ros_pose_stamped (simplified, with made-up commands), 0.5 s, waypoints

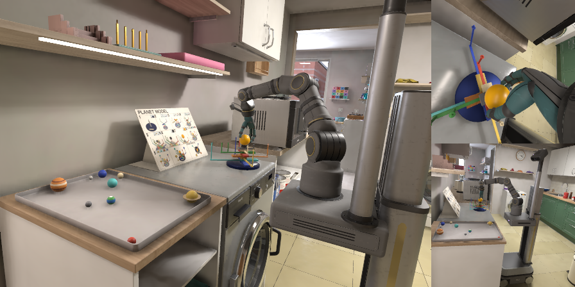R 457 -290 142, 14 35 -93, -36 -85 -38, 59, tips 13 3 104, 18 75 105, 4 75 105. Base. Camera -15 919 348, 46 -87 -18, -88 -47 5
pose: {position: {x: 0.4566, y: -0.2897, z: 0.1420}, orientation: {x: -0.962, y: 0.194, z: -0.037, w: 0.188}}
gripper: {position: 0.0593}
thumb: {thumb_x: 0.0125, thumb_y: 0.0029, thumb_z: 0.1043}
index: {index_x: 0.0182, index_y: 0.0749, index_z: 0.1052}
middle: {middle_x: 0.0037, middle_y: 0.0748, middle_z: 0.1052}
base: {forward: 0.0000, left: 0.0000, turn_left: 0.000}

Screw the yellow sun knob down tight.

pose: {position: {x: 0.4596, y: -0.2870, z: 0.1425}, orientation: {x: -0.881, y: -0.433, z: 0.087, w: 0.173}}
gripper: {position: 0.0597}
thumb: {thumb_x: 0.0122, thumb_y: 0.0031, thumb_z: 0.1043}
index: {index_x: 0.0182, index_y: 0.0751, index_z: 0.1052}
middle: {middle_x: 0.0037, middle_y: 0.0752, middle_z: 0.1052}
